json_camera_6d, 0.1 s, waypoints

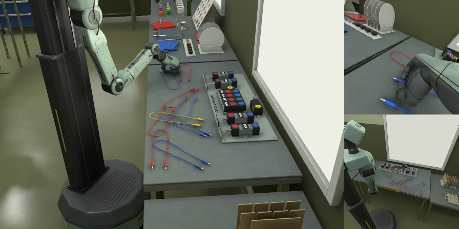R -8 -270 2243, -4 66 75, 97 -16 19, 1, tips 23 41 128, 25 68 131, 8 53 89, -14 49 80. Base. Camera 906, -4 -86 -51
{"arm": {"position": [-0.008, -0.270, 2.243], "rotation": [-0.244, -0.736, 0.632, 0.969, -0.160, 0.189], "gripper": 0.001, "thumb": [0.023, 0.041, 0.128], "index": [0.025, 0.068, 0.131], "middle": [0.008, 0.053, 0.089], "ring": [-0.014, 0.049, 0.080]}, "base": [0.000, 0.000, 0.000]}

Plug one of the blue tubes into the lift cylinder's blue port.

{"arm": {"position": [-0.009, -0.272, 2.239], "rotation": [-0.244, -0.735, 0.632, 0.969, -0.159, 0.190], "gripper": 0.001, "thumb": [0.023, 0.045, 0.127], "index": [0.026, 0.063, 0.128], "middle": [0.008, 0.053, 0.083], "ring": [-0.014, 0.049, 0.074]}, "base": [0.000, 0.000, 0.001]}
